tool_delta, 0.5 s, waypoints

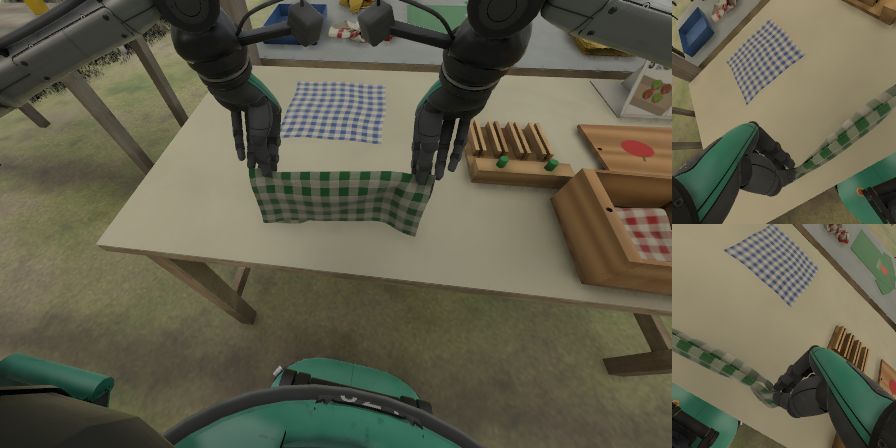R 120 282 280, -5 92 -39, 12 40 91, 0, tips 15 37 125, 21 51 126, 4 52 126, -12 47 122, -28 49 109. L -114 283 302, -5 91 -41, -11 -41 -90, 0, tips 15 -36 125, 21 -49 125, 4 -49 125, -13 -47 122, -28 -49 109. Base. Head 11 49. Camera 452, -2 83 55, 100 3 0

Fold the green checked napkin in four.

R499523511502500500500t502521492i499487495m500494497r500500500l500500500 L501476509499500500500t502480493i499512495m500502499r500500500l500499500 B500500500
